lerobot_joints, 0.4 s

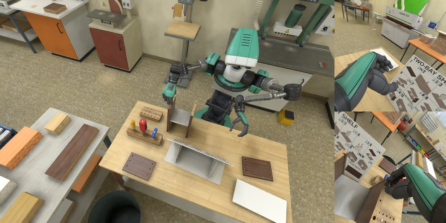R joints 105 34 -46 64 61 -92 7, 677 -259 334, 4 0 -100, 98 21 4, 0, tips 15 39 125, 24 52 125, 6 52 125, -10 41 62, -21 39 56. L joints 146 41 -124 115 -127 85 -13, 622 195 277, 80 -15 -58, -24 -97 -9, 42, tips 15 -18 124, 21 -75 126, 3 -75 125, -13 -76 122, -28 -78 109. Torso joints 175. Base. Camera 1331 88 1209, -52 -30 -80, -53 85 3
{"right_j1.pos": 104.9, "right_j2.pos": 34.1, "right_j3.pos": -46.1, "right_j4.pos": 63.5, "right_j5.pos": 61.4, "right_j6.pos": -91.8, "right_j7.pos": 7.4, "right_grip.pos": 0, "right_thumb_x.pos": 14.9, "right_thumb_y.pos": 39.0, "right_thumb_z.pos": 124.8, "right_index_x.pos": 24.2, "right_index_y.pos": 51.9, "right_index_z.pos": 124.9, "right_middle_x.pos": 6.4, "right_middle_y.pos": 51.8, "right_middle_z.pos": 125.3, "right_ring_x.pos": -9.8, "right_ring_y.pos": 40.9, "right_ring_z.pos": 62.5, "right_little_x.pos": -21.4, "right_little_y.pos": 39.3, "right_little_z.pos": 56.3, "left_j1.pos": 146.1, "left_j2.pos": 40.5, "left_j3.pos": -124.3, "left_j4.pos": 115.0, "left_j5.pos": -127.4, "left_j6.pos": 85.3, "left_j7.pos": -13.5, "left_grip.pos": 44, "left_thumb_x.pos": 15.2, "left_thumb_y.pos": -18.0, "left_thumb_z.pos": 124.1, "left_index_x.pos": 21.0, "left_index_y.pos": -75.1, "left_index_z.pos": 125.5, "left_middle_x.pos": 3.5, "left_middle_y.pos": -74.9, "left_middle_z.pos": 125.4, "left_ring_x.pos": -12.6, "left_ring_y.pos": -75.6, "left_ring_z.pos": 121.8, "left_little_x.pos": -27.8, "left_little_y.pos": -78.1, "left_little_z.pos": 108.9, "t1.pos": 175.4, "forward.pos": 0.0, "left.pos": 0.0, "turn_left.pos": 0.0}

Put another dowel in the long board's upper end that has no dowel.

{"right_j1.pos": 104.8, "right_j2.pos": 34.0, "right_j3.pos": -46.2, "right_j4.pos": 63.5, "right_j5.pos": 61.5, "right_j6.pos": -91.7, "right_j7.pos": 7.4, "right_grip.pos": 9, "right_thumb_x.pos": 14.9, "right_thumb_y.pos": 33.0, "right_thumb_z.pos": 123.8, "right_index_x.pos": 25.2, "right_index_y.pos": 60.1, "right_index_z.pos": 125.0, "right_middle_x.pos": 6.4, "right_middle_y.pos": 60.5, "right_middle_z.pos": 125.1, "right_ring_x.pos": -9.8, "right_ring_y.pos": 40.9, "right_ring_z.pos": 63.5, "right_little_x.pos": -21.4, "right_little_y.pos": 39.3, "right_little_z.pos": 58.3, "left_j1.pos": 146.1, "left_j2.pos": 40.5, "left_j3.pos": -124.3, "left_j4.pos": 115.0, "left_j5.pos": -127.4, "left_j6.pos": 85.3, "left_j7.pos": -13.5, "left_grip.pos": 44, "left_thumb_x.pos": 15.3, "left_thumb_y.pos": -17.3, "left_thumb_z.pos": 124.3, "left_index_x.pos": 20.9, "left_index_y.pos": -75.5, "left_index_z.pos": 125.5, "left_middle_x.pos": 3.9, "left_middle_y.pos": -75.7, "left_middle_z.pos": 125.7, "left_ring_x.pos": -12.6, "left_ring_y.pos": -74.9, "left_ring_z.pos": 121.5, "left_little_x.pos": -27.9, "left_little_y.pos": -77.5, "left_little_z.pos": 109.4, "t1.pos": 175.3, "forward.pos": 0.0, "left.pos": 0.0, "turn_left.pos": 0.0}
